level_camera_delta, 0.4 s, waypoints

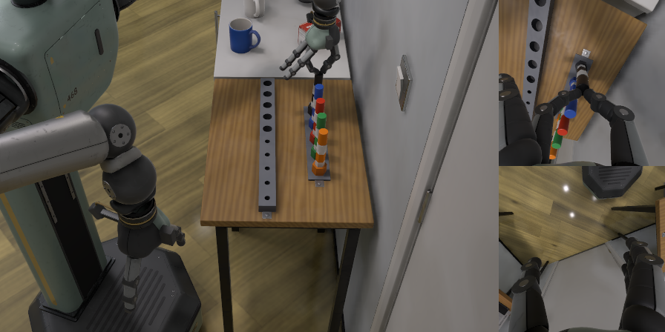R -179 851 563, 0 100 0, 35 0 94, 126, tips 0 -75 145, 23 74 147, 0 74 147, -23 74 147. L 188 986 1306, 0 100 0, 97 0 26, 2, tips 0 12 144, 23 -100 131, 0 -8 145, -23 -103 129. Base. Camera 1156, -1 73 69, 100 1 0

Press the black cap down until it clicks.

R499501498 L499510499500500500499t500501500i500497498m500501502r500500500 B500500500
